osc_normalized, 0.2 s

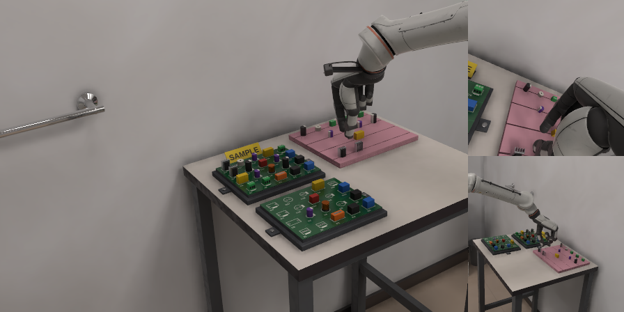R 800 -7 76, 4 0 -100, 95 -30 3, 5, tips 21 48 177, 22 85 179, 9 63 104, -14 57 91, -30 55 85. Base. Camera -234 803 654, 81 -39 -44, -47 -88 -8

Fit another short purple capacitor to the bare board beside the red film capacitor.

[0.212, -0.275, -0.004, -0.002, -0.007, -0.116, 0.94, 0.000, 0.000, 0.000, 0.000, 0.000, 0.000, 0.001, -0.009, 0.006, 0.002, -0.001, 0.011, 0.000, 0.000, 0.000, 0.000, 0.000, 0.000]
